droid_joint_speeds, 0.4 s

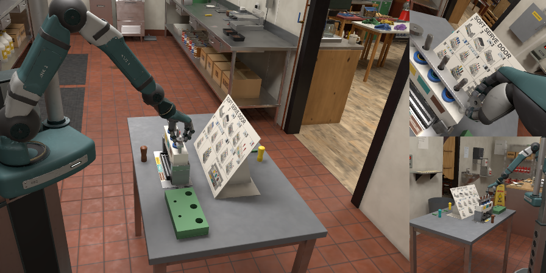R joints -69 24 120 -1 1, 235 498 1058, -1 1 -100, 37 93 1, 23, tips 15 28 124, 21 65 126, 4 66 125. Torso joints 748. Base. Camera 1001 -363 1714, -53 70 -49, 77 63 7

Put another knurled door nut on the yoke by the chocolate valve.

[0.00, 0.02, -0.01, -0.02, 0.00, 0.91, 0.000, 0.000, 0.000, 0.000, 0.000, 0.000, 0.000, 0.000, 0.000, 0.000, 0.000, 0.000, 0.000]
